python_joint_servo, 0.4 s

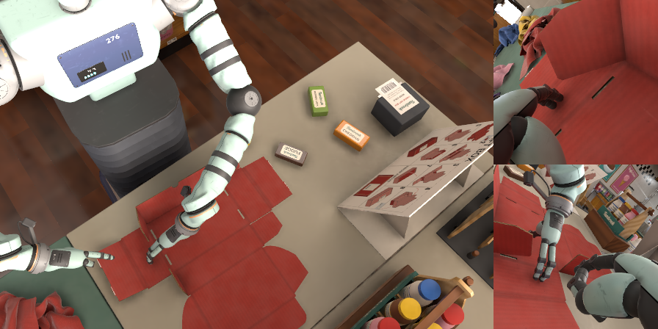R joints 17 70 -21 112 109 -53 -15, 431 -268 110, 4 21 -98, 61 77 19, 0, tips 28 66 79, 25 92 102, 5 33 54. L joints 61 17 -66 68 94 -56 -23, 468 -81 -3, 1 -2 -100, -4 100 -2, 81, tips 12 31 89, 18 -110 90, 3 -111 90. Torso joints 254. Base. Camera 830 -90 1123, -36 25 -90, 55 84 1
right.servo_j([0.292, 1.222, -0.358, 1.946, 1.896, -0.931, -0.261])
right.gripper.move(0.000)
right.move_thumb(0.028, 0.066, 0.079)
right.move_index(0.025, 0.092, 0.102)
right.move_middle(0.005, 0.033, 0.054)
left.servo_j([1.067, 0.299, -1.146, 1.193, 1.644, -0.978, -0.398])
left.gripper.move(0.081)
left.move_thumb(0.012, 0.031, 0.089)
left.move_index(0.018, -0.110, 0.090)
left.move_middle(0.003, -0.111, 0.090)
torso.move(0.254)
base.move(0.000, 0.000, 0.000)

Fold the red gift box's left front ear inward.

right.servo_j([0.532, 1.128, -0.497, 1.850, 1.994, -1.166, -0.358])
left.servo_j([1.058, 0.285, -1.149, 1.157, 1.651, -0.978, -0.427])
left.move_thumb(0.013, 0.027, 0.093)
left.move_middle(0.003, -0.101, 0.096)
